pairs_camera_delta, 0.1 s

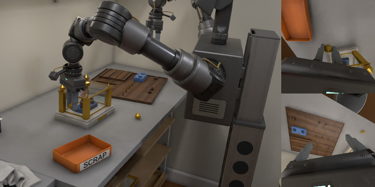R 64 -254 1669, -8 93 34, 23 35 -91, 110. L -254 45 1234, -9 93 35, -63 -32 71, 25. Base. Camera 1423, 8 -93 -35

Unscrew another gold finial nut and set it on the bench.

R: position x=+0 y=+0 z=+0 | L: position x=-9 y=+28 z=-8 rotation rx=-1.6 ry=+18.4 rz=+7.1 grip=-6 | base forward=+0 left=+0 turn_left=+0.0
